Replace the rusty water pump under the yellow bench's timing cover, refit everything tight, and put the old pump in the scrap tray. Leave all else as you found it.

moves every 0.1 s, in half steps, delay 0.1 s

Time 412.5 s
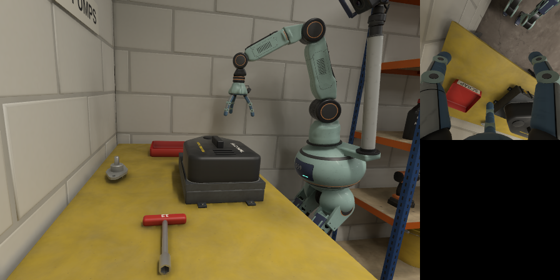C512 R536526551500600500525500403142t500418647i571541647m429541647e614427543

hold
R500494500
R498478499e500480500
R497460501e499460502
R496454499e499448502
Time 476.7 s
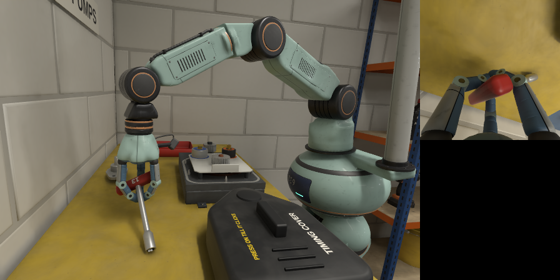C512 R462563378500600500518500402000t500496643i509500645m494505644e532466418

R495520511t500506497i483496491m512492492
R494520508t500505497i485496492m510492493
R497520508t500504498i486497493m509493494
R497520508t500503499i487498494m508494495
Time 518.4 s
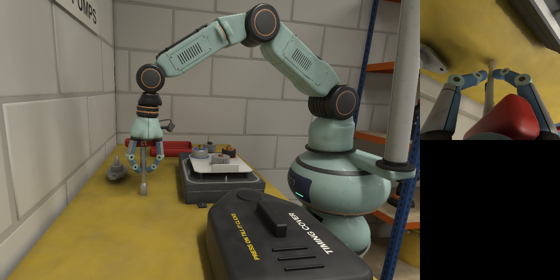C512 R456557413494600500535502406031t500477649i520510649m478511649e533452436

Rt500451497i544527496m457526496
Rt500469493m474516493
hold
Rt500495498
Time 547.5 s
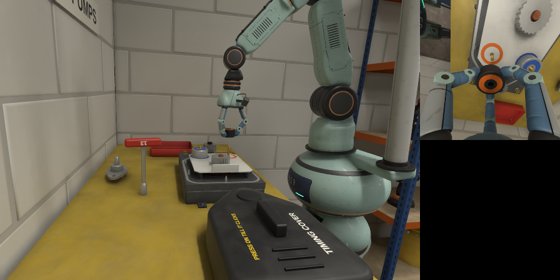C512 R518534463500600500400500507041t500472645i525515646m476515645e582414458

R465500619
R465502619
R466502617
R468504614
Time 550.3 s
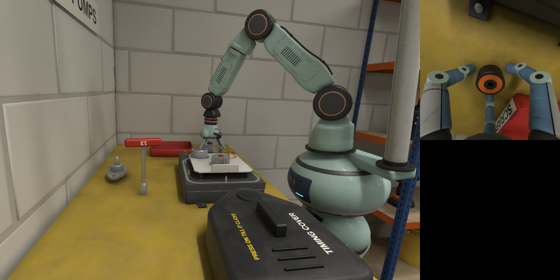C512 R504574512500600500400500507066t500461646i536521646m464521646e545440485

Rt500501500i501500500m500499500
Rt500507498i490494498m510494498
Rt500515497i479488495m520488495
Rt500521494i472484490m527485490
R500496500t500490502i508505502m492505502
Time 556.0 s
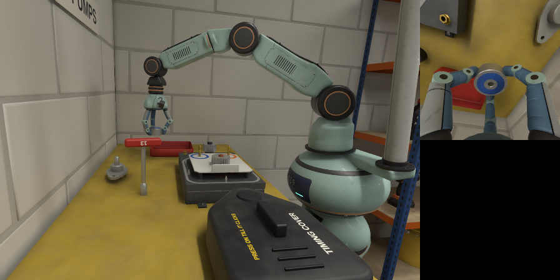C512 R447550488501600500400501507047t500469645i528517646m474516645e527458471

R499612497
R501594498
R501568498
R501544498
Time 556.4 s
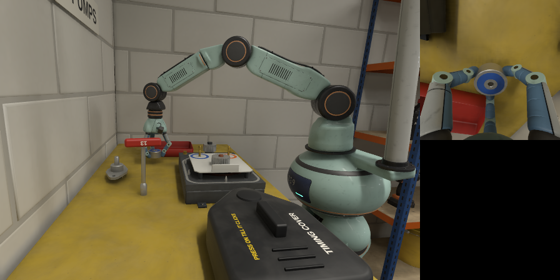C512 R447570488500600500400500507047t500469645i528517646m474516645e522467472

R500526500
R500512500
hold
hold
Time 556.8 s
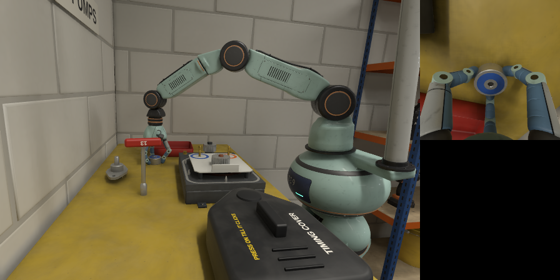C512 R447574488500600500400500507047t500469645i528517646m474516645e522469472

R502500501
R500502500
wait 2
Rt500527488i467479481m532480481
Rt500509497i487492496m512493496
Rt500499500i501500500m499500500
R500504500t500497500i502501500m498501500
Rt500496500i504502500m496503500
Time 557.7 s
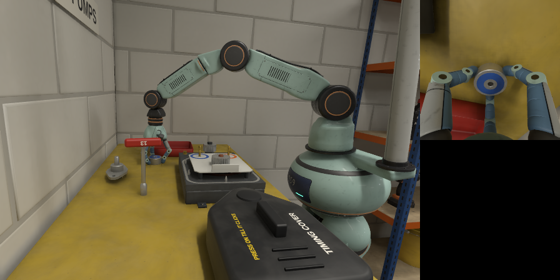C512 R447574488500600500400500507051t500466646i529518646m471517646e522469472

Rt500491501i508505501m491505501
Rt500489501i510505501m490506501
Rt500489501i510505501m490506501
Rt500491501i509504501m492504501
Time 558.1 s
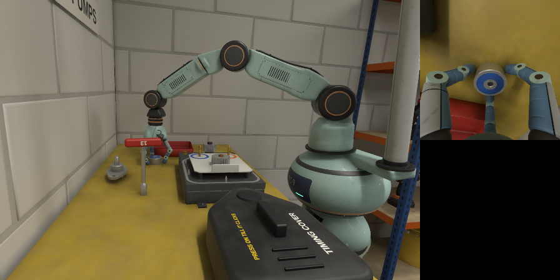C512 R447574488500600500400500507069t500457646i536521646m463521646e522469472

hold
Rt500497500i503501500m498501500
Rt500512498i485492497m515491497
Rt500527493i468482489m532481489
Rt500539486i455474476m545474476
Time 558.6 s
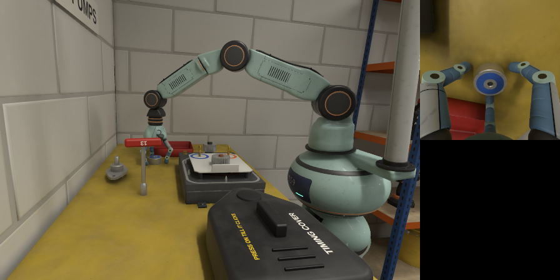C512 R447574488500600500400500507064t500458646i534519645m466519646e522469472

R500502500t500493502i509505503m491506503
Rt500489503i512508503m488509503
R500494500t500487503i514510503m486510503
R500476500t500490502i512509502m488509502
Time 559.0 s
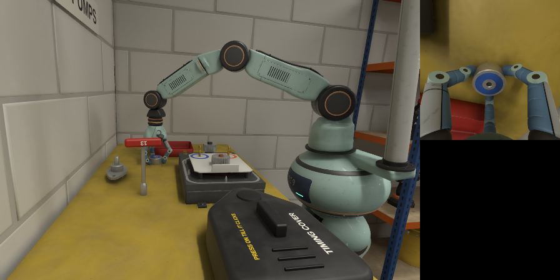C512 R447574488500600501400500507063t500459646i534519646m466519646e522469472

R500448500t500498500i505504500m495503500
R502414501t500502500i499499500m502499500
R502394501t500504499i496497499m504497499
R501382498
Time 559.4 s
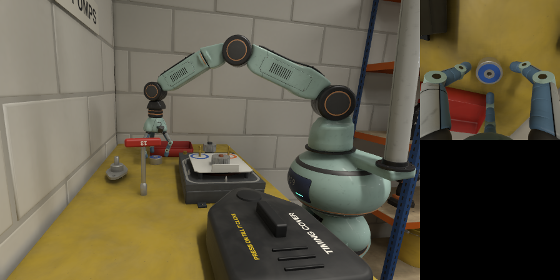C512 R447560488499600501400499507077t500455647i541524647m460524647e526460471

R508384491
R532404471i499499500
R556430446
R574466427
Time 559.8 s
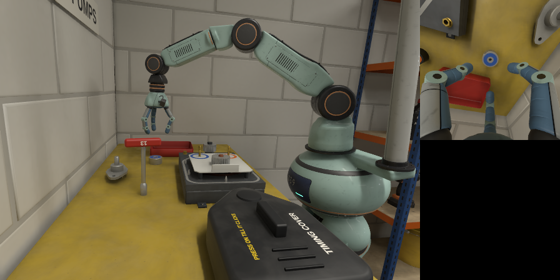C512 R452538484499600501400499507071t500457646i538522646m462522647e535445467

R587490416
R590500414
R589500416
R590500414
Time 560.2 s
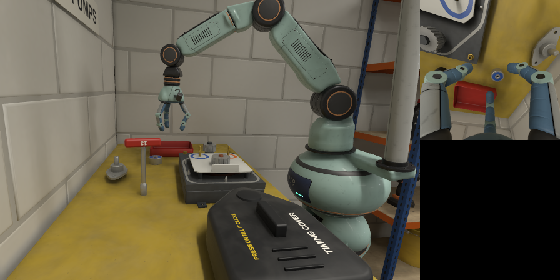C512 R468535468499600501400499507071t500457646i537522646m462522647e546433460

R590500414
R587500416
R587500416
R589500416
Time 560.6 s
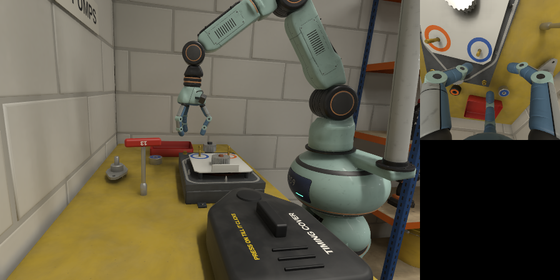C512 R490535447499600501400499507071t500457646i537522646m462522647e564421452

R588504417
R583516421
R569532431
R536556462
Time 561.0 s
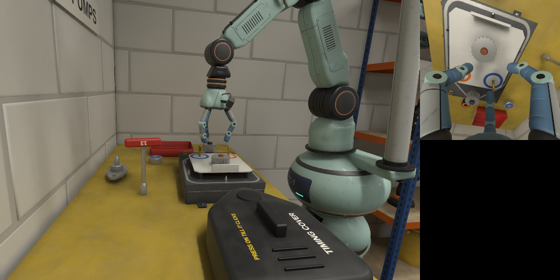C512 R509537429499600501400499507071t500457646i537522646m462522647e573417448

R508568488
R498560499
R499540502
R502518501
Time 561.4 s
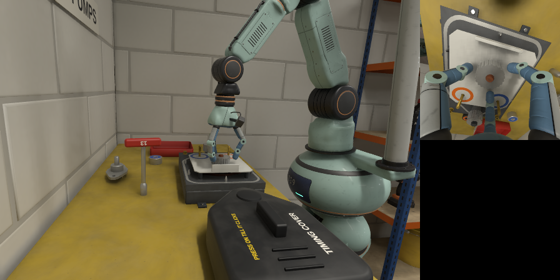C512 R512550426500600501400500507071t500457646i537522646m462522647e565421445

hold
hold
Rt500502500i498499500m502499500
Rt500512500i490494500m510494500
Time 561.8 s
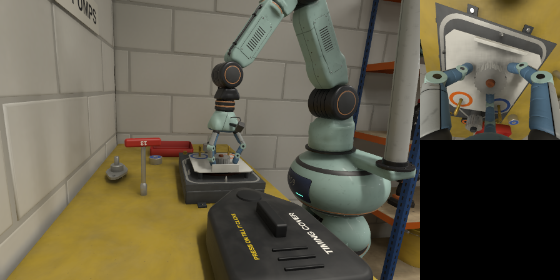C512 R512551426500600501400500507070t500457646i537522646m463522647e565422445

Ri490494500m510494500
Rt500512500i490494500m510494500
Rt500504499i495497499m505497499
Rt500517493i478487490m522487490
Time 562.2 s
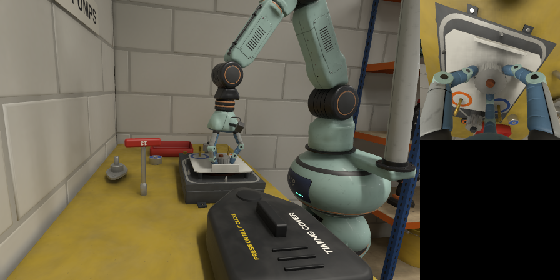C512 R512551426500600501400500507051t500468647i529517647m471517647e565422445

Rt500530485i463479477m537479477
Rt500536480i457475469m542475469
R500498500
R500496500t500534481
R498482499
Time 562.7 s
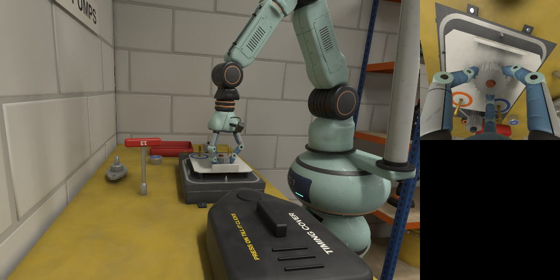C512 R512551426500600501400500507047t500470645i528516646m472516646e565422445

R498468499t500533482i459475470
R500456500
R499448502
R497424501
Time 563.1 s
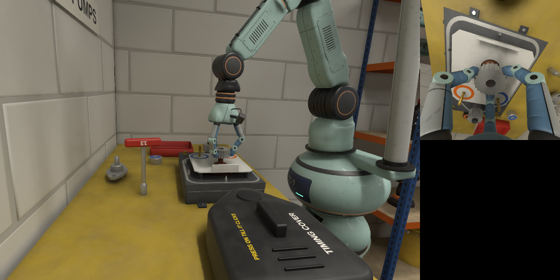C512 R512542426500600501400499507047t500470645i528516646m472516646e571418447

R491404506
R461412524
R425438546
R399470559
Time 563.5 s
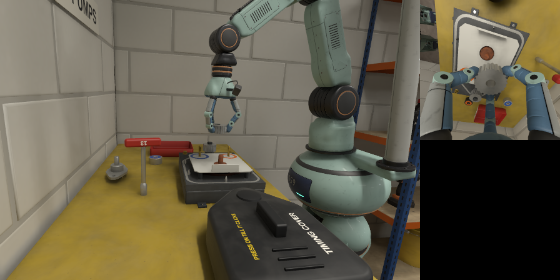C512 R504525432500600500400500507047t500470645i528516646m472516646e575416450

R391492563
R389500567
R389500567
R389500567
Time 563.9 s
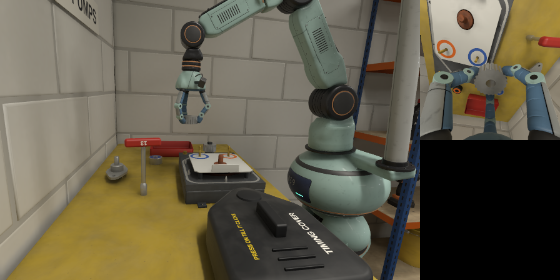C512 R479523446500600500400500507047t500470645i528516646m472516646e558425453

R390502565
R389504567
R394512563
R414548550
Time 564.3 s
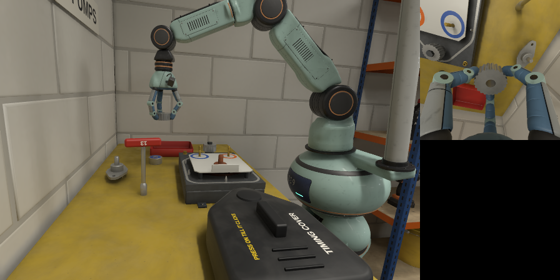C512 R455524460501600500400501507047t500470645i528516646m472516646e539440458

R443588534
R471612517
R491624503
R499630497
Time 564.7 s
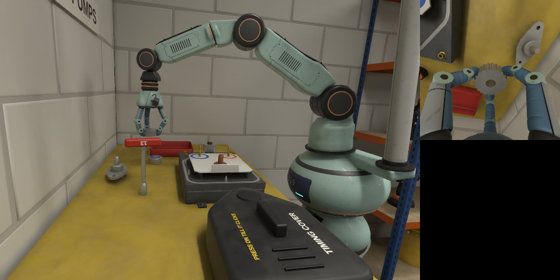C512 R447543465500600500400500507047t500470645i528516646m472517646e530451460

R502624497
R502604497
R501578498
R503552499
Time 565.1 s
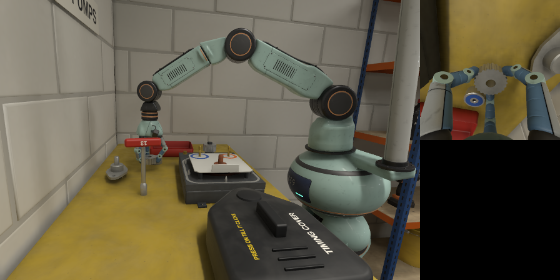C512 R447570465500600501400500507047t500470645i528516646m472517646e523464460

R501532498
R500514500
R500502500
hold
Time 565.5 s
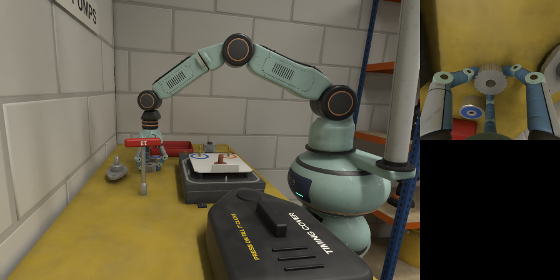C512 R447574465500600501400500507047t500470645i527516646m472516646e522466460

hold
R500502500t500518493i476486489m524486489
Rt500501500i499500500m501500500
Rt500498500i502501500m498501500
Rt500496500i503502500m497502500
Rt500491500i508504500m493504500
Rt500489501i509505501m492504501
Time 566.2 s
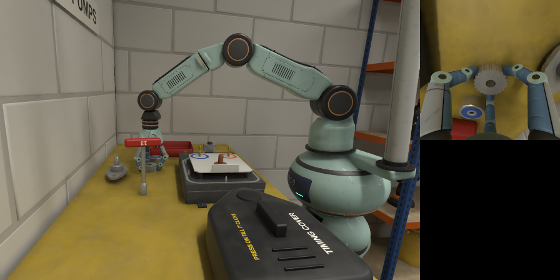C512 R447574465500600501400500507055t500465646i531518646m469519646e522466460

Ri510505501m491505501
Rt500494501i508504501m492504501
Rt500496500
Rt500497500i504502500
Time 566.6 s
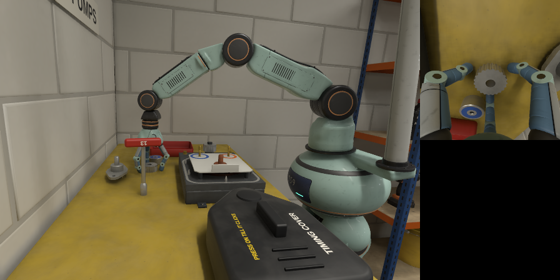C512 R447574465500600501400500507074t500456647i539522646m461523647e522466460

Rt500499500i502501500m498501500
Rt500511499i488493498m512493498
Rt500523495i472484492m527484492
Rt500534488i460477481m540477481
R500502500t500493501i508504502m493504502
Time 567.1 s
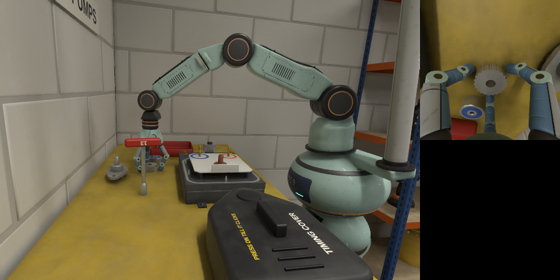C512 R448574465500600501400500507049t500467645i528515644m471516644e522466460

R500498500t500488503i512508503m489508503
R500480500500504500500t500486503i513509503m487509503
R500456500503512499500t500490501
R500422500504520501500t500499500i502501500m498501500
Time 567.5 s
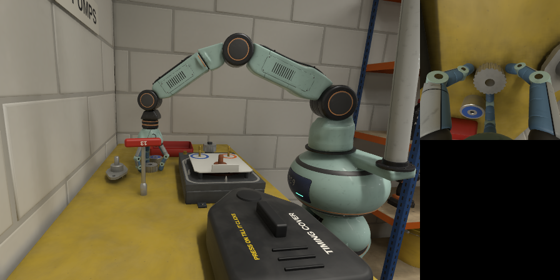C512 R447571465500600501400500510073t500455647i538522647m461522647e523464460

R501392498504528501500t500502499i498499499m502499499
R501376498503532502500t500503500i497498500
R500370500503532502500t500502500i498499500m502498500
R508372496504534501500m501499500
